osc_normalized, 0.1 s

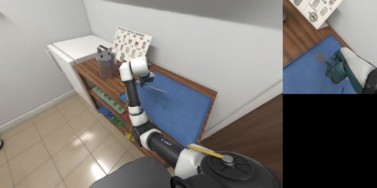R 540 -272 94, 0 0 -100, 63 -78 0, 0, tips 18 35 107, 18 56 109, 6 45 63, -10 43 56, -22 42 51. Base. Head -25 40. Camera 136 -38 508, 60 -32 -73, -42 -91 6

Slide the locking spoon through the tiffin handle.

[-0.026, -0.003, -0.023, 0.003, 0.006, -0.035, 1.00, -0.006, -0.006, 0.005, 0.000, -0.009, -0.006, 0.000, 0.000, 0.000, 0.000, 0.000, 0.000, 0.000, 0.000, 0.000, 0.000, 0.000, 0.000, 0.000, 0.000]
